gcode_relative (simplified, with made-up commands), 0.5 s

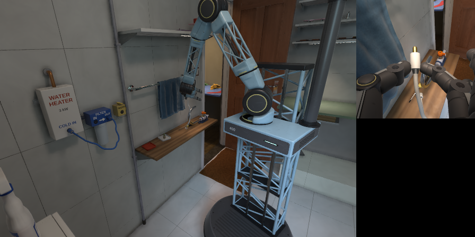R -10 -630 1131, -63 -69 -35, -66 72 -24, 12, tips 0 -19 175, 30 95 176, 0 16 177, -30 101 174. Base. Camera 914 478 1467, -55 -75 -36, -80 60 -4

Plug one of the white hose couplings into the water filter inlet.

G91 G1 X83.2 Y33.1 Z95.8 A3.9 B11.4 C3.5 S0.0
M100 (ring) 0.0 -4.2 2.3
